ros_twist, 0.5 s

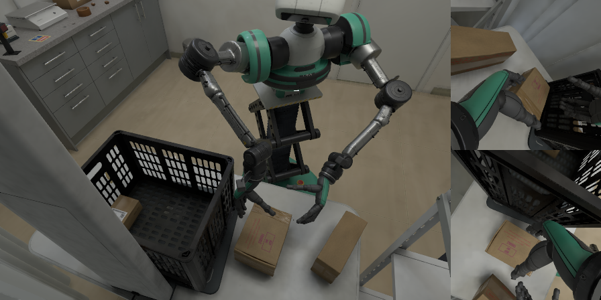R 548 -364 203, 50 31 -81, -48 -67 -56, 96, tips 15 -12 123, 21 106 124, 4 106 125, -13 107 122, -28 104 102. L 529 -214 157, -13 -97 -22, -91 3 41, 96, tips 15 12 123, 21 -106 124, 4 -106 125, -13 -107 122, -28 -104 102. Camera 918 -520 934, -66 14 -73, 26 96 -6

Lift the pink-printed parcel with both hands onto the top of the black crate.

right_twist: {linear: {x: 0.002, y: -0.002, z: -0.019}, angular: {x: 0.00, y: 0.00, z: 0.00}}
right_gripper: {position: 0.096}
right_thumb: {thumb_x: 0.000, thumb_y: 0.000, thumb_z: 0.000}
right_index: {index_x: 0.000, index_y: 0.000, index_z: 0.000}
right_middle: {middle_x: 0.000, middle_y: 0.000, middle_z: 0.000}
right_ring: {ring_x: 0.000, ring_y: 0.000, ring_z: 0.000}
right_little: {little_x: 0.000, little_y: 0.000, little_z: 0.000}
left_twist: {linear: {x: 0.009, y: -0.010, z: -0.013}, angular: {x: 0.00, y: 0.00, z: 0.00}}
left_gripper: {position: 0.096}
left_thumb: {thumb_x: 0.000, thumb_y: 0.000, thumb_z: 0.000}
left_index: {index_x: 0.000, index_y: 0.000, index_z: 0.000}
left_middle: {middle_x: 0.000, middle_y: 0.000, middle_z: 0.000}
left_ring: {ring_x: 0.000, ring_y: 0.000, ring_z: 0.000}
left_little: {little_x: 0.000, little_y: 0.000, little_z: 0.000}
